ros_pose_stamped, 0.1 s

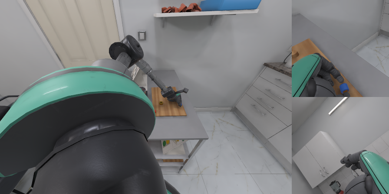R 510 -245 642, 82 57 4, 51 -76 40, 96, tips 15 -12 123, 21 106 124, 4 106 125, -13 107 122, -28 104 102. L 523 446 30, 31 -33 -89, -73 -68 0, 11, tips 15 -28 125, 15 -65 125, 7 -44 74, -10 -40 66, -22 -39 59. Base. Head 63 40. Camera 53 77 567, 33 69 -65, 89 -45 -3
right_pose: {position: {x: 0.5104, y: -0.2454, z: 0.6424}, orientation: {x: -0.606, y: -0.339, z: -0.717, w: 0.070}}
right_gripper: {position: 0.0960}
right_thumb: {thumb_x: 0.0150, thumb_y: -0.0120, thumb_z: 0.1231}
right_index: {index_x: 0.0211, index_y: 0.1056, index_z: 0.1242}
right_middle: {middle_x: 0.0039, middle_y: 0.1063, middle_z: 0.1253}
right_ring: {ring_x: -0.0125, ring_y: 0.1067, ring_z: 0.1216}
right_little: {little_x: -0.0281, little_y: 0.1044, little_z: 0.1022}
left_pose: {position: {x: 0.5232, y: 0.4459, z: 0.0298}, orientation: {x: 0.892, y: -0.388, z: 0.212, w: 0.090}}
left_gripper: {position: 0.0112}
left_thumb: {thumb_x: 0.0148, thumb_y: -0.0280, thumb_z: 0.1246}
left_index: {index_x: 0.0152, index_y: -0.0649, index_z: 0.1253}
left_middle: {middle_x: 0.0065, middle_y: -0.0436, middle_z: 0.0742}
left_ring: {ring_x: -0.0098, ring_y: -0.0399, ring_z: 0.0658}
left_little: {little_x: -0.0216, little_y: -0.0394, little_z: 0.0592}
base: {forward: 0.0000, left: 0.0000, turn_left: 0.000}
head: {pan: 1.103, tilt: 0.690}

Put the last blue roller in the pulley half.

right_pose: {position: {x: 0.5105, y: -0.2457, z: 0.6421}, orientation: {x: -0.606, y: -0.339, z: -0.717, w: 0.070}}
left_pose: {position: {x: 0.5234, y: 0.4456, z: 0.0298}, orientation: {x: 0.893, y: -0.388, z: 0.211, w: 0.090}}
left_gripper: {position: 0.0078}
left_thumb: {thumb_x: 0.0148, thumb_y: -0.0320, thumb_z: 0.1246}
left_index: {index_x: 0.0152, index_y: -0.0619, index_z: 0.1253}
left_middle: {middle_x: 0.0057, middle_y: -0.0434, middle_z: 0.0740}
left_ring: {ring_x: -0.0098, ring_y: -0.0398, ring_z: 0.0657}
left_little: {little_x: -0.0217, little_y: -0.0395, little_z: 0.0586}
base: {forward: 0.0001, left: -0.0001, turn_left: 0.000}
